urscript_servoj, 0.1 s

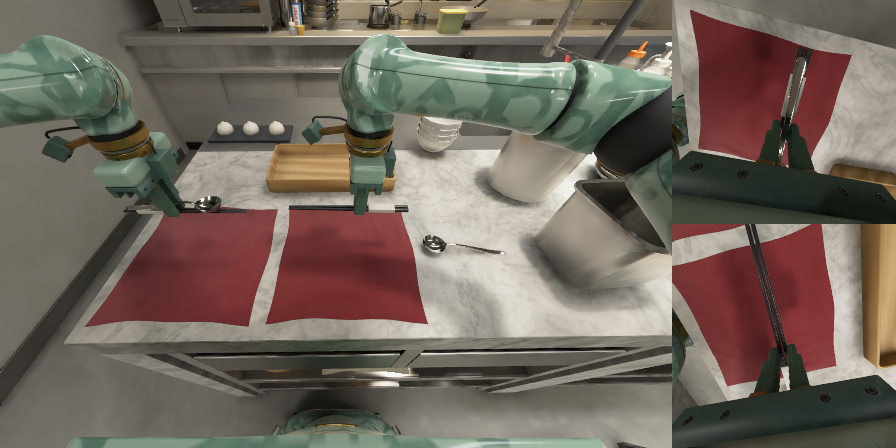R joints 107 19 -91 95 135 -111 23, 469 -44 110, 0 1 -100, 100 -2 0, 12. L joints 125 58 -114 108 135 -103 -12, 464 307 110, 1 0 -100, 100 -1 1, 12. Torso joints 313. Base. Head 0 49. Camera 154 1 416, 66 0 -75, 0 -100 0
servoj([1.8615, 0.3402, -1.5813, 1.6620, 2.3489, -1.9353, 0.3957]) # right
rq_move(228) # right
servoj([2.1803, 1.0197, -1.9874, 1.8847, 2.3482, -1.7918, -0.2148]) # left
rq_move(228) # left
set_torso([0.313])
set_base([0.000, 0.000, 0.0000])
set_head([0.0015, 0.8524])

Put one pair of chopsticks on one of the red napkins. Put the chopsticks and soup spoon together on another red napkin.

servoj([1.7624, 0.3450, -1.5967, 1.6841, 2.2197, -1.8754, 0.3809]) # right
rq_move(240) # right
servoj([2.0766, 1.0413, -1.9953, 1.9150, 2.2113, -1.6825, -0.2446]) # left
rq_move(240) # left
set_base([0.000, 0.000, 0.0003])
